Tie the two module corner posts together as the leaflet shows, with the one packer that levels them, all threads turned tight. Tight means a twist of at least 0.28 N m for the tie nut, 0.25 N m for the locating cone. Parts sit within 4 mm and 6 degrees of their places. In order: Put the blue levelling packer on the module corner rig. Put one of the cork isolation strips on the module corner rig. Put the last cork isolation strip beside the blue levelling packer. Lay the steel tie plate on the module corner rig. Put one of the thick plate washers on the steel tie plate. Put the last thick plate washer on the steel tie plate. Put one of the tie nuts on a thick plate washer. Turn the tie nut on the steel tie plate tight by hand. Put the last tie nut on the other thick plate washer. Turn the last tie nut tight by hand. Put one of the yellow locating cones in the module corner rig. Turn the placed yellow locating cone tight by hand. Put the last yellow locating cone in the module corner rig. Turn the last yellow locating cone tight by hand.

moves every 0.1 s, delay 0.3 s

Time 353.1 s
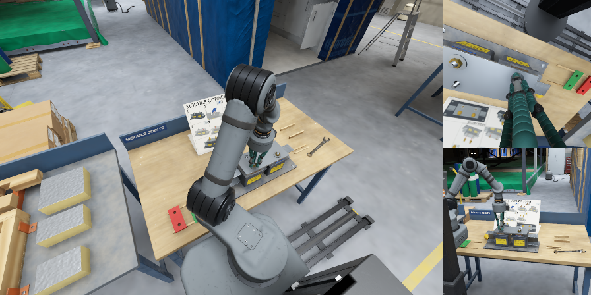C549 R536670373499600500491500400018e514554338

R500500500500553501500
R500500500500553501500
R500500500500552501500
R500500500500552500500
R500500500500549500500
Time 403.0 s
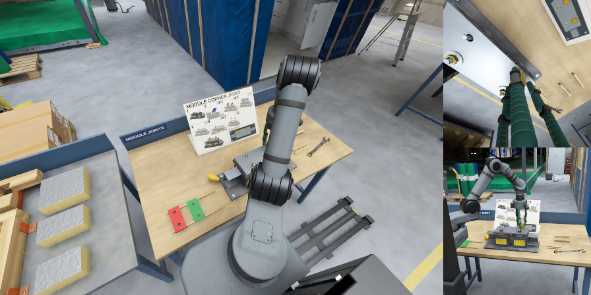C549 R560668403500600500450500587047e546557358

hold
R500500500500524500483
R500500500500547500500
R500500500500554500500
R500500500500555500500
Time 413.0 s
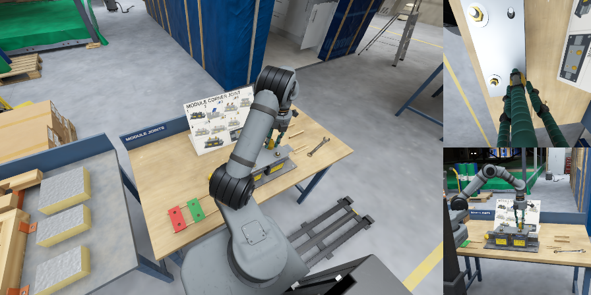C549 R560669403500600499409500542039e534565359

R500500500500445500500
R499500501500445500500
R499500501500445500500
R499500500500445500500
R500500500500445500500
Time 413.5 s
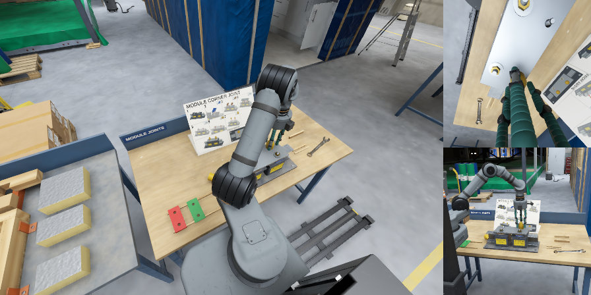C549 R560669403500600500402500478049e534563359

R500500500500446500500
R500500500500446500500
R500500500500445500500
R500500500500445500500
R500500500499446500500
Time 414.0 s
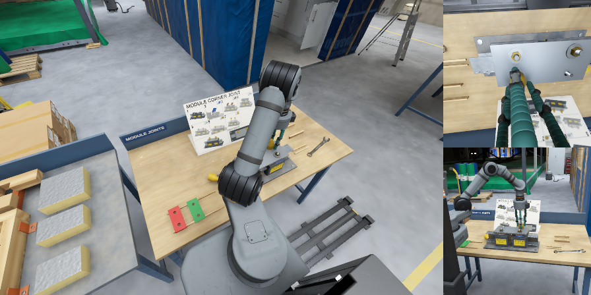C549 R560669403500600500480500402047e537561359

R500500500499446500500
R500500500500445500500
R500500499500445500500
R500500499500446500500
R500500500500446500500
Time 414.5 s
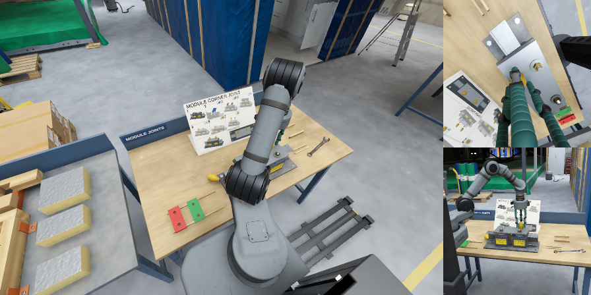C549 R560669403500600499567500426047e539560360

R500500501500446500500
R500500500500446500500
R500500499499445500500
R500500500499445499500
R500500501500446500500
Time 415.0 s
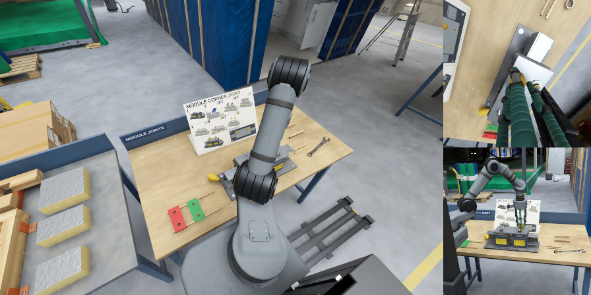C549 R560669403500600500598500521047e541558359

R500500500500446500500
R501500499500445500500
R501500500500445500500
R500500500500446500500
R500500500500446500500
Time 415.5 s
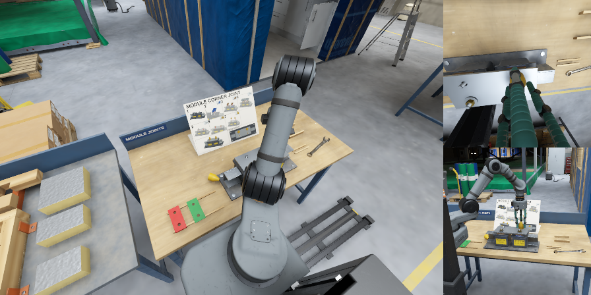C549 R560669403500600500531500595047e544557359

R500500500500449500500
R500500500500469500500
R500500500500489500500
hold
hold
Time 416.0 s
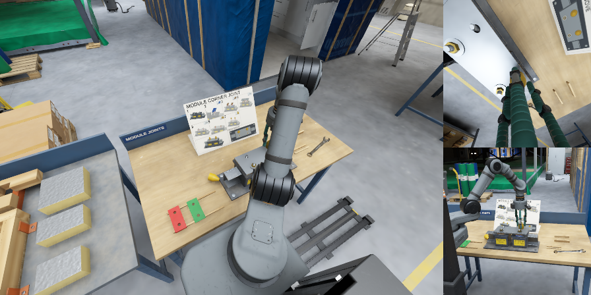C549 R560669403500600500437500578047e547557358

R500500501500524500483
R500500501500547500500
R499500500500555500500
R500500500500555500500
R501500500500555500500
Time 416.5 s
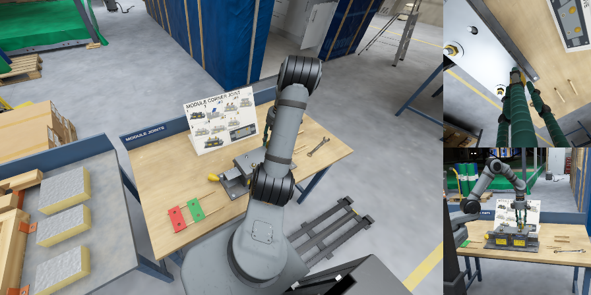C549 R560669403500600500466500594040e546557359

R501500500500554500500
R500500500501554500500
R500500500501555500500
R500500500501555500500
R501500500501555500500
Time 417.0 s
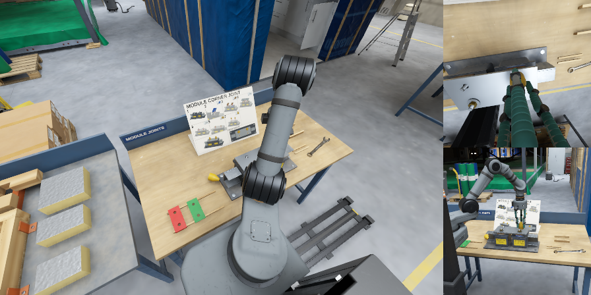C549 R560669403500600499555500583039e544558359

R501500500501555500500
R501500500501555500500
R501500500501555500500
R500500500501554500500
R500500500501554500500
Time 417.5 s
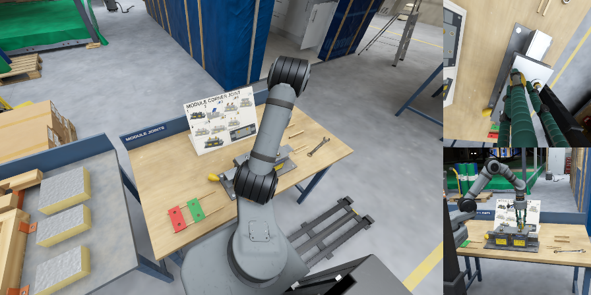C549 R560669403500600499600500493039e541558360

R500500500501555500500
R501500500502555500500
R500500500502553500500
R500500500499486500500
hold
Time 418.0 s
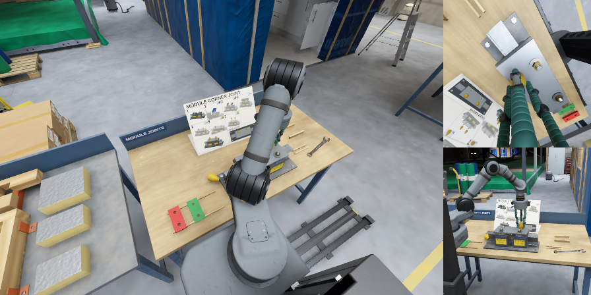C549 R560669403500600499546499411039e539560360

hold
hold
hold
R500500500500509500500
R500500500500517500500
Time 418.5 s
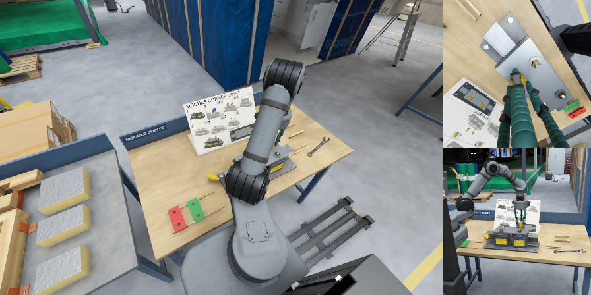C549 R560669403499600499547499412039e539560360

R500500500500514500500
hold
hold
R500500500500503500510
R500500500500503500509
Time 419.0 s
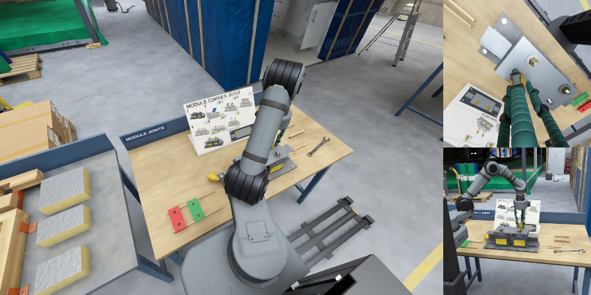C549 R560669403499600499534499406039e539560360

hold
hold
hold
hold
R500486501500498500509
